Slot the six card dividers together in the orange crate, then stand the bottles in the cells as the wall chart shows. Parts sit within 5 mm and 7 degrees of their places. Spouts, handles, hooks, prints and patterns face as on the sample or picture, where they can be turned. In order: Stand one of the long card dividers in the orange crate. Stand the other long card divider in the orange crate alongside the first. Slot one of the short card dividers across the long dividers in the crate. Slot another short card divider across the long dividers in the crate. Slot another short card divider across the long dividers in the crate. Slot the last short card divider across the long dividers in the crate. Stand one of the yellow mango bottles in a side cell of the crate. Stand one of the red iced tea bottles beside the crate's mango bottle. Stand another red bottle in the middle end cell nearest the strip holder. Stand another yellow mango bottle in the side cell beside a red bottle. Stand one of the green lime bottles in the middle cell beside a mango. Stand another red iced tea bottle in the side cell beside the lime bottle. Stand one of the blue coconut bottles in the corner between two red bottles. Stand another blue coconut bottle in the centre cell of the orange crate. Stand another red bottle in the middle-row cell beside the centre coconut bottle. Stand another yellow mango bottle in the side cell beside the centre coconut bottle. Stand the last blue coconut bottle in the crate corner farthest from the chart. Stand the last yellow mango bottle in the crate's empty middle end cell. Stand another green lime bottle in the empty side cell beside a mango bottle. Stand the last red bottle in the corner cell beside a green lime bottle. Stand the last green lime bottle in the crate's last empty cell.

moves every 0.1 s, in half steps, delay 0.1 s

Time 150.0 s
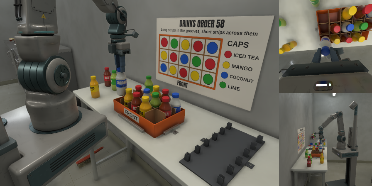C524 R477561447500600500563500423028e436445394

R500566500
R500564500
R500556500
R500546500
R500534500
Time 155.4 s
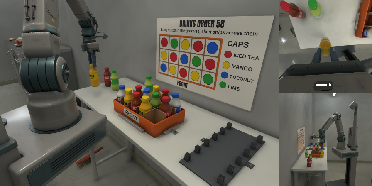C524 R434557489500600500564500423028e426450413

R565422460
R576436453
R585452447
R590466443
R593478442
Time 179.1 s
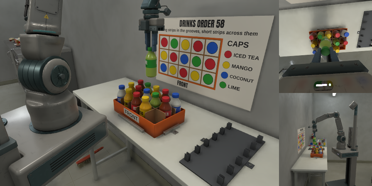C524 R512535440500600500564500423028e441446393

R505490381500500500500
R505490381
R504504382
R503528391
R502562418
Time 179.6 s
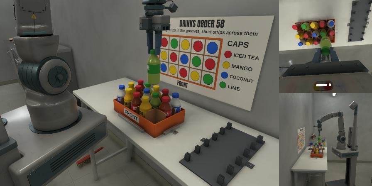C524 R513534410500600500564500423028e436444379

R502592458499500502500
R500598487
R500584500
R500552500
R500524500
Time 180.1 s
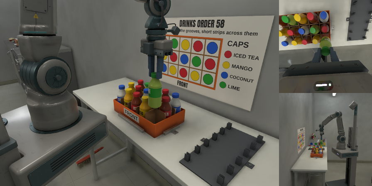C524 R513554402499600500564500423028e443445388

hold
hold
hold
R501516503
R501536503
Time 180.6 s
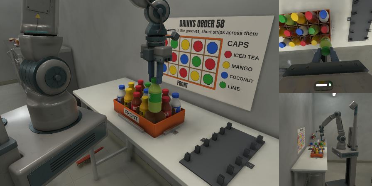C524 R513556402500600500564500423028e443445388

R501554503
R499562502
R500564500
R500564500
R502556501
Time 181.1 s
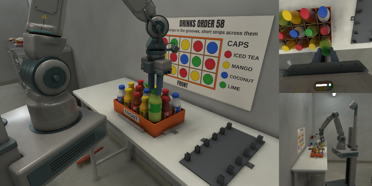C524 R514569402499600500564500423028e451448396

R500546500
R500534500
R500524500501500498515
R500512500
hold
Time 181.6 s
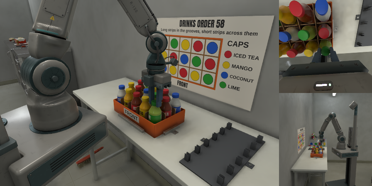C524 R514580402500600500564500423043e459452402

hold
hold
hold
R500480500
R500458500500500500540
R501430504500500500540
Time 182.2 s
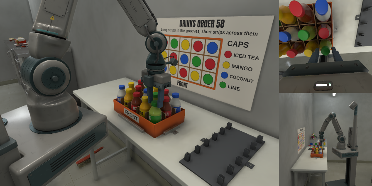C524 R514577402500600500564500423055e456450400

R500414511500500500540
R504406525500500500526
R505408538
R508422556499500502500
R509436565
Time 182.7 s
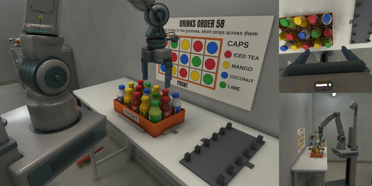C524 R515555409500600500564500423110e444446391

R507454558
R504468542
R501484522
hold
R501500503
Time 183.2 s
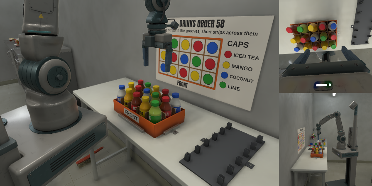C524 R515548419500600500564500423110e443446392

hold
hold
hold
hold
hold
hold
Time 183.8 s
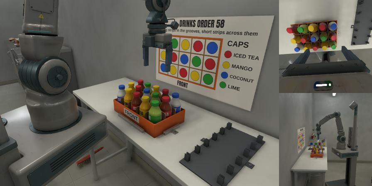C524 R516548419500600500564500423110e443446392

hold
hold
hold
hold
hold
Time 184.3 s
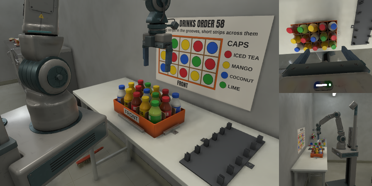C524 R516548419500600500564500423110e443446392

done
